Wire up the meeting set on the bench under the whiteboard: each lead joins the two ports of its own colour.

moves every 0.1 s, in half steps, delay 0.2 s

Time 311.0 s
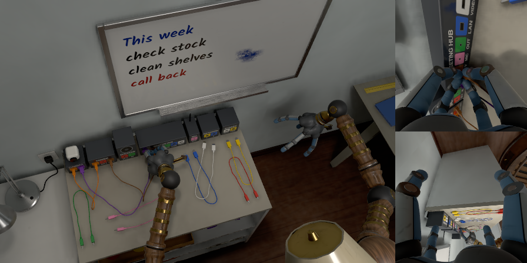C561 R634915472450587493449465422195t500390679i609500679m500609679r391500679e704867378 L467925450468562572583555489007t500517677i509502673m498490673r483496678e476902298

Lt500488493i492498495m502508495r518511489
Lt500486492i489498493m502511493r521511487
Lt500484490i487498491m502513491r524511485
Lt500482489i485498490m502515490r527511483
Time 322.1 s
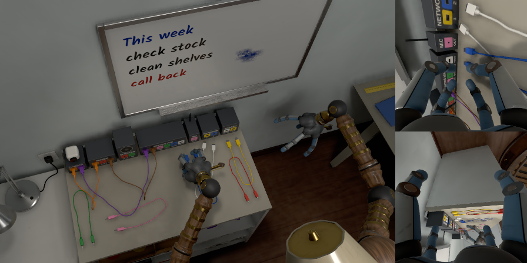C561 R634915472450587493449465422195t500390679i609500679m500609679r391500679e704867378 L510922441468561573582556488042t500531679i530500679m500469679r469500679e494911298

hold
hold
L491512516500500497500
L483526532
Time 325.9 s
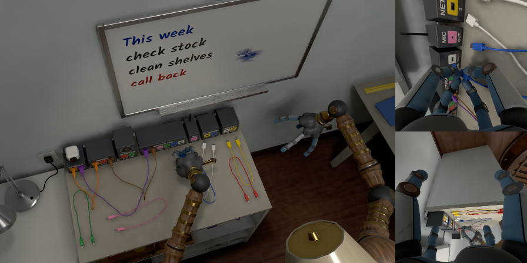C561 R634915472450586493449465422195t500390679i609500679m500609679r391500679e704867378 L499922447474562574584552486013t500521677i511501672m499488672r482494676e489908299

L484504501500500497500r508508496
L490502500
hold
hold
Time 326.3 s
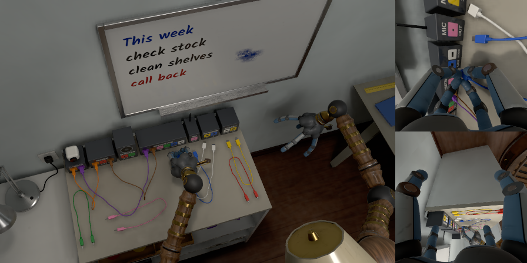C561 R634915472450586493449465422195t500390679i609500679m500609679r391500679e704867378 L496924447475562574585551486013t500521677i511501673m499488673r482494676e487908298

Lt500493496r508509496
hold
hold
L492500514503498492500
L487502530504496483500r508510496
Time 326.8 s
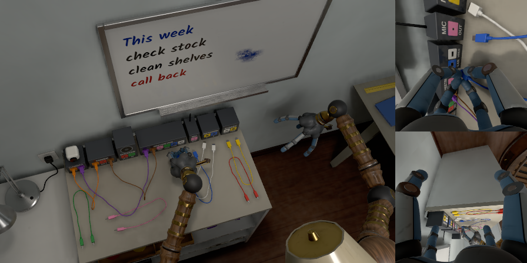C561 R634915472450587493449465422195t500390679i609500679m500609679r391500679e704867378 L495924448476562574585550486013t500521677i511501673m499488673r482494676e487908298

L485502531504494483500t500491495i497499498m501503498r509510495
L487498525504496488500t500489494i494499496m501506496r512510493
L491498516502498494500t500487493i491499495m501508495r515510491
L495498511t500492496i499499500m501500500r508511496
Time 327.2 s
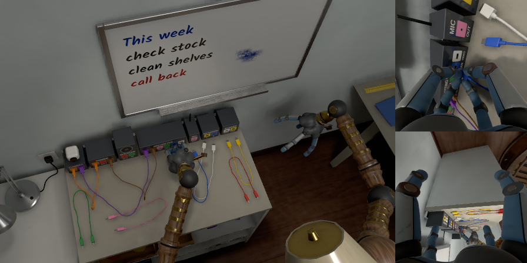C561 R634915472450587493449465422195t500390679i609500679m500609679r391500679e704867378 L493924454480563575591541490012t500521677i511501672m499489672r482495676e486905302

Li501498501r507511497
L497498500t500492496
hold
hold
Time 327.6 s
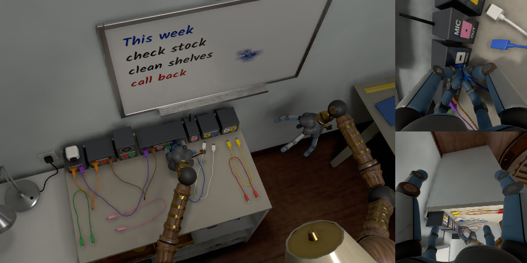C561 R634915472450587493449465422195t500390679i609500679m500609679r391500679e704867378 L492924456480563575591541491013t500521677i511501673m499489672r481495677e485905304

hold
Lt500491495i499499499m501502499r509510495
L497498498
L496498499
L495498504
L497498505
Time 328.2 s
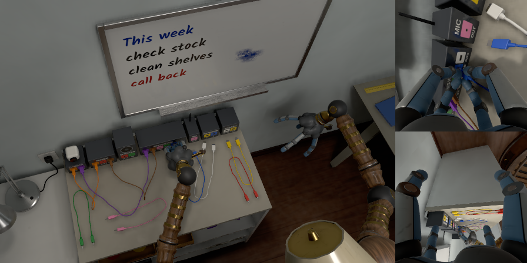C561 R634915472450587493449465422195t500390679i609500679m500609679r391500679e704867378 L492924456480563575591541491013t500521677i511501672m499489672r481495677e485904304

L498498503e491492509
L497500505e491492509
L497500505t500488494i495499498m501505498r512511493e496492509
L498500506t500487493i492499496m501508496r516512491e498494510
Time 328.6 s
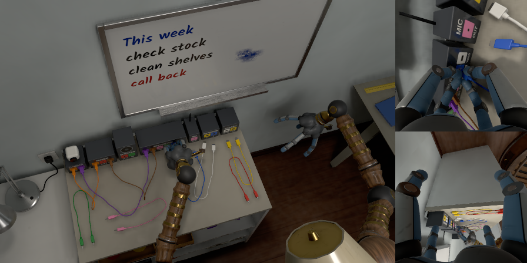C561 R634915472450587493449465422195t500390679i609500679m500609679r391500679e704867378 L492924458480563575591541490013t500521677i511501672m499489672r481496677e484903305

L498502506i494499496m501506496r514512492e498494510
L495502507i494498496m501506496r515512491e496494509
L494502508t500485491i492498494m502508494r518512489e496494509
L494502508t500482490i490497493m502510493r521512487e498494510
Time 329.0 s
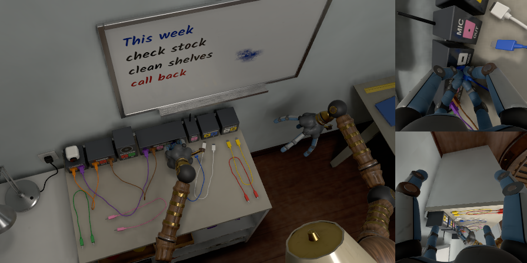C561 R634915472450587493449465422195t500390679i609500679m500609679r391500679e704867378 L491925459480563575591541490010t500521677i508503671m498492671r482495676e483903306

L493502510t500481488i487497491m502513491r523512485e498494510
L493502510t500480488i487497491m502514491r525512485e496494509
Lt500481489r526505483e497494508
hold
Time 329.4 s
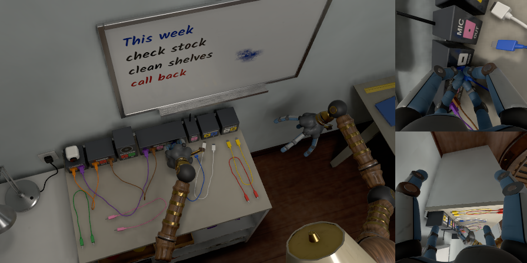C561 R634915472450586493449465422195t500390679i609500679m500609679r391500679e704867379 L491925459480563575591541490008t500520676i505504669m497492670r482495675e483902307

hold
hold
hold
Lm502515489r524507484
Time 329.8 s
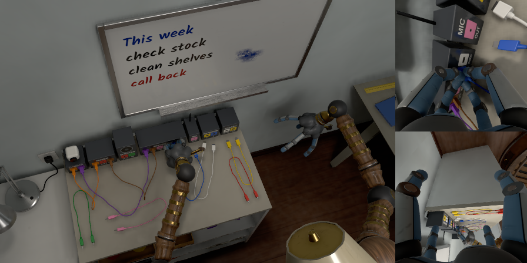C561 R634915472450587493449465422195t500390679i609500679m500609679r391500679e704867379 L491925460480563575591541490009t500519676i503504668m498491671r483493675e483902307

hold
L495504507m502517488r525508483
L494504508
L496504509
L495504511
hold
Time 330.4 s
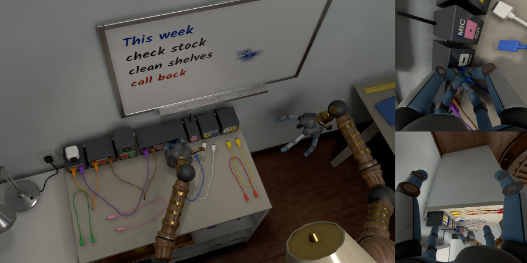C561 R634915472450586494449465422195t500390679i609500679m500609679r391500679e704867379 L491925460480563575591541490009t500519676i503504667m498491671r483493675e483902308

Lt500481489m503516489r526507483
hold
L493506510503500500500
hold
hold
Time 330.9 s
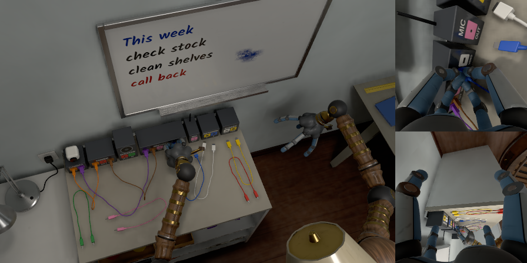C561 R634915472450586493449465422195t500390679i609500679m500609679r391500679e704867379 L491925460480563575591540491009t500519676i503504667m498491670r483493675e483902308

L496502502t500483491i494496496m502513492r523507486
L498500496t500489494i497497498m501508495r516504491
Lt500496498i499499499m500503498r505503497
L498498499t500501500i500500499m499500500r499501500
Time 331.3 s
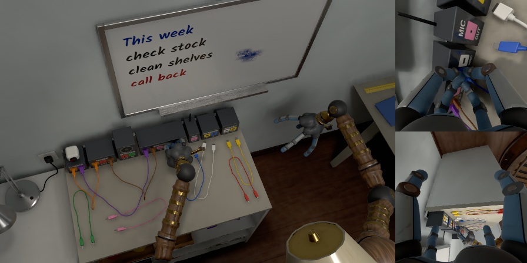C561 R634915472450587493449465422195t500390679i609500679m500609679r391500679e704867379 L492925460480563575591540491008t500519676i503504667m499491671r484491675e484902307

L497496498t500502500i501500500m499499500r499501500
L498494496t500502499i502500500m500499499r499501499
L500488493t500502499i503499500m500498499r498501499
L502482490t500503500i504499501m500497500r497501500
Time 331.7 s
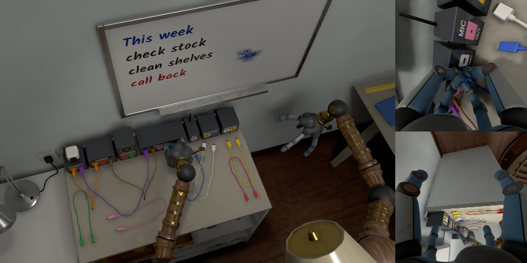C561 R634915472450587493449465422195t500390679i609500679m500609679r391500679e704867378 L491924460480563575591540491014t500522676i504505667m499489671r481491675e484902307

L503474485t500503500i503499501m500498500
L505468482t500504501i512498506m500491504r494504502e490494503
L515466481499502502500t500505502i517497509m501487506r493506503
L529468483499506504500t500505502i518497509m501486506r493506503
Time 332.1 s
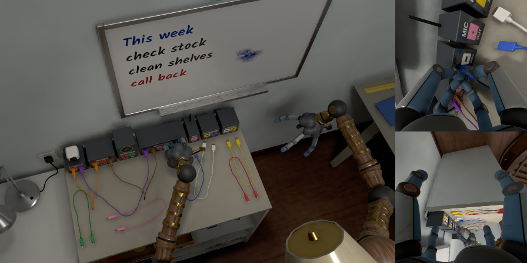C561 R634915472450586493449465422195t500390679i609500679m500609679r391500679e704867378 L492919457480562575591540491020t500525676i509504668m499485672r478493675e483903306

L546474483499512504500i514498506m501490504r494504502
L559480485498516506500t500502501m500494502
L571486489499520509500i505499502e499496509
L582492491500524510500m500498501e498494510
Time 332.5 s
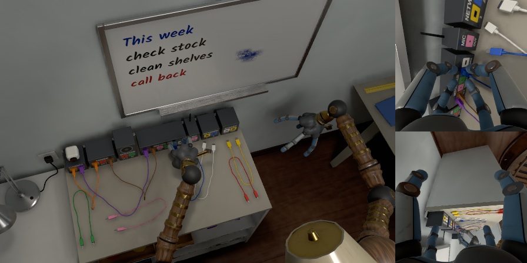C561 R634915472450586493449465422195t500390679i609500679m500609679r391500679e704867378 L504913454485562577587545481040t500530679i528501678m500471678r470499678e483903306

L586498492500524510500e502494514
L589504494499524509500e506494516
L583510497499524509500i501500500e505496518
L576516499501522508500e506496516
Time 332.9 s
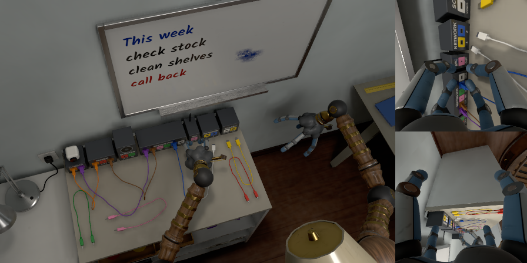C561 R634915472450587493449465422195t500390679i609500679m500609679r391500679e704867378 L524913453494562578579551466041t500531679i530500679m500470679r469499678e484902308

L562522502501518506500
L547526506501516506500
L531528507500512503500
L517526507
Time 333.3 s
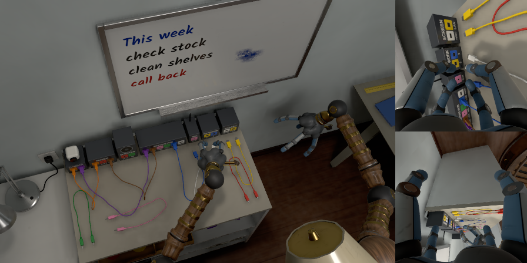C561 R634915472450587493449465422195t500390679i609500679m500609679r391500679e704867378 L538919454501561579570556456041t500531679i531500679m500470679r469499678e486902311

L508518503500502500500
hold
L500500497
hold
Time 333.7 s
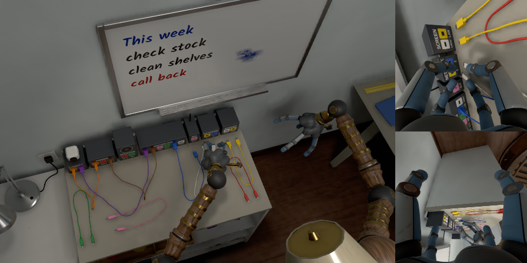C561 R634915472450587493449465422195t500390679i609500679m500609679r391500679e704867378 L539922455502562579570556455041t500531679i531500679m500470679r469499678e487902311

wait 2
L499510519502502501500e493488520
L499524536e495482531
L498528535
L498526523
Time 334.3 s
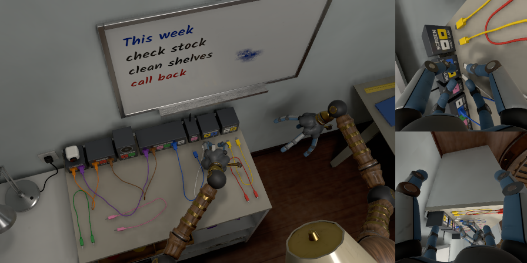C561 R634915472450587493449465422195t500390679i609500679m500609679r391500679e704867378 L540925460502561579569556454041t500531679i531500679m500470679r469499678e487900315

L499522512
L498516503
L498508499
Lt500498500i498500500m500502500r501501500
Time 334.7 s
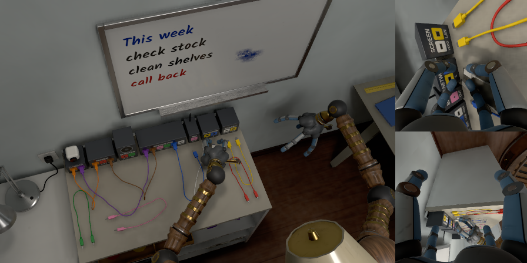C561 R634915472450587493449465422195t500390679i609500679m500609679r391500679e704867378 L540931464503561579569556454041t500530679i531500679m500470679r470499678e488900316

L497504498t500493500i492500500m500508500r507501501
Lt500499500i498500499m500502499r501501500
L500504497t500495498i492500497m500508497r506501498
Lt500491496i487500494m500513494r512501494
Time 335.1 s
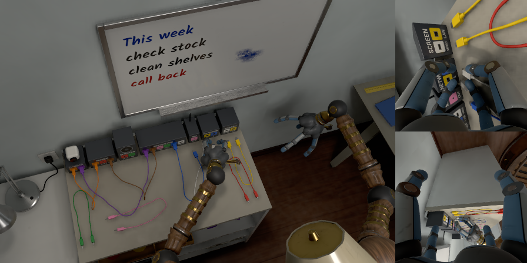C561 R634915472450587493449465422195t500390679i609500679m500609679r391500679e704867378 L539931464502561579569556454031t500525678i526500679m500474679r474499679e488900316

L500502497t500490496i486500494m500515494r513502494
Lt500494498i492500497m500508497r509502497
Lt500499499i502500501m500498501r503505499
L500498497t500500501i506500503m500494503r500506500
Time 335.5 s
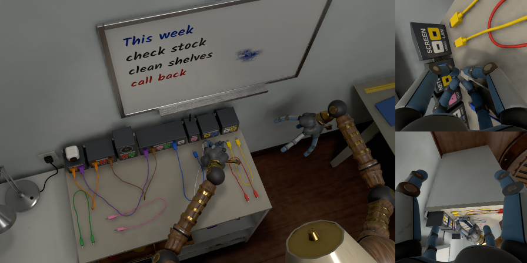C561 R634915472450587493449465422195t500390679i609500679m500609679r391500679e704867378 L539932464502561579569556454015t500521677i515500673m500486673r479496676e489900316

Lt500499500
L500498497
L500488497
L501478491500502500500t500497499i500500501r504504499
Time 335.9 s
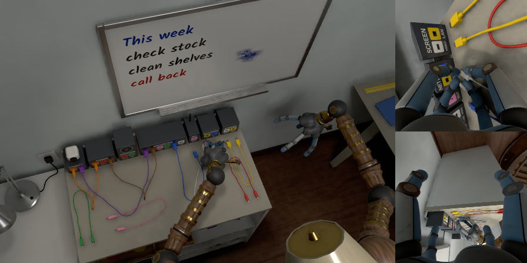C561 R634915472450587493449465422195t500390679i609500679m500609679r391500679e704867378 L539932464503561579569556454021t500522678i519500675m500482675r477497677e489900316

L506482475500504500500e490500490
L508492457500506500500e492510473
L513496443500506500500e498520457
L515498437500508500500t500496498i498500499m500501500r505503498e500524451
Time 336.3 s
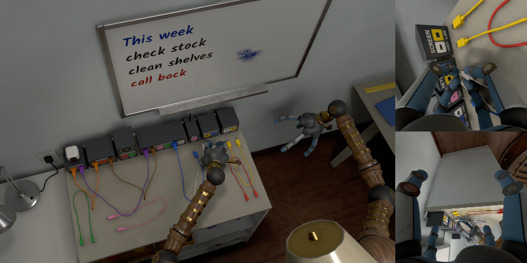C561 R634915472450586493449464422195t500390679i609500679m500609679r391500679e704867378 L541929458505561579568556452022t500523678i520500676m500481676r477498678e487902312

L514500434500508500500t500495497i497500498m500503499r507503497e502524448
L514500434500508500500t500494497i496500498m500504498r508503496e502522448
L516500435500508500500t500494497i495500498m500505498r509503496e504520449
L515500437500508500500t500493497i495500498m500505498r510504495e504518452
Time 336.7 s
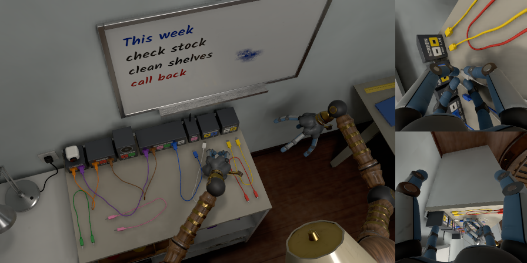C561 R634915472450586493449464422195t500390679i609500679m500609679r391500679e704867378 L544929446509561579565556449019t500522678i518500675m500483675r478498678e488907299

L512502445498506499500t500492496i495500497m500505497r511504494e503514458
L509504455498506499500r510505495e500508468
L505512472t500492496i497500499m500503499r511506495e499504480
L501518488t500494498i499500500m501502500r508504497
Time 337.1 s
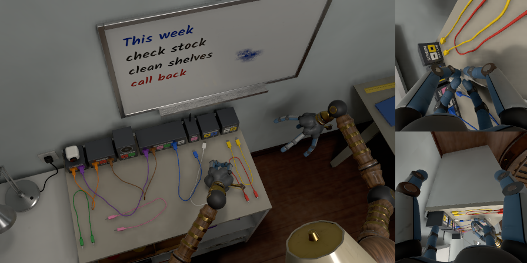C561 R634915472450586493449464422195t500390679i609500679m500609679r391500679e704867378 L548929432514561578562556445012t500520677i512501672m499489672r479495676e489911289

Lt500498499m501500500r503502499
Lt500501500i501500500m500499500r499501500
Lt500502500i502499500m500498500r498501500
Lt500502499i503499500m500497500r498501499
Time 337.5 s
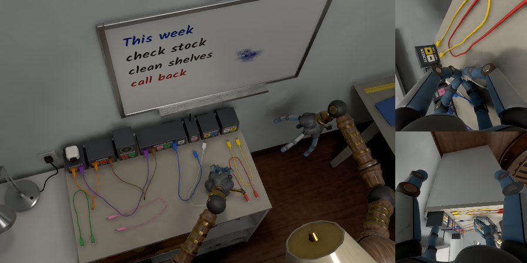C561 R634915472450586493449465422195t500390679i609500679m500609679r391500679e704867378 L548932431514561578562556445012t500521678i512501673m499489673r479494677e489912287

Lt500502499i504499500m500496500r498501499
Lt500506500i508500502m500492502r494502500
Lt500507501i511500504m501488504r492503502
Li512500504m501488504r494503502
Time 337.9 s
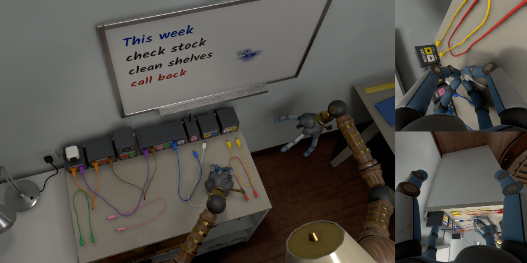C561 R634915472450587493449465422195t500390679i609500679m500609679r391500679e704867378 L548932431514561578562556445019t500524677i515500673m499485673r476495676e489912287

Lt500505502i509500504m501490504r495504502
Lt500505502i506500503r495504502
L500500497t500505502i504500502m500496502r494504502
Lt500506502r494504502
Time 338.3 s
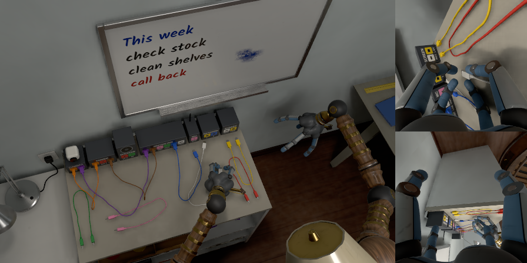C561 R634915472450587493449465422195t500390679i609500679m500609679r391500679e704867378 L548931431514561578562556445037t500528678i528500678m500472678r472498677e489912287

L501498496r494504502
L501496496t500505502r494504502
L500484497t500504502r495504502
L499470494m500499500r496503502
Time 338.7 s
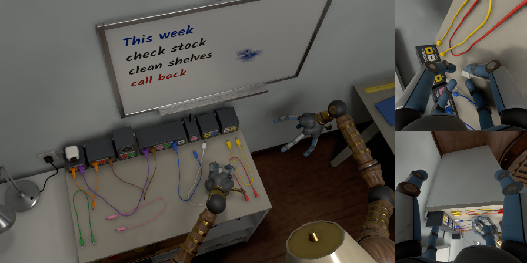C561 R634915472450587493449465422195t500390679i609500679m500609679r391500679e704867378 L548930431514561578562556445042t500531678i530500679m500470679r469500679e489911287

L497460483t500499500r501499500
L495456472t500497499r503497499
L495458469r504497499e486494495
L495468472t500498499
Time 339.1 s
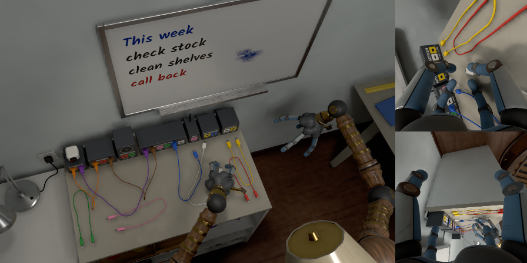C561 R634915472450587493449465422195t500390679i609500679m500609679r391500679e704867378 L548924429514561578562556445045t500534680i530500679m500469679r466502680e488911287

L495480482
L496490492
hold
hold
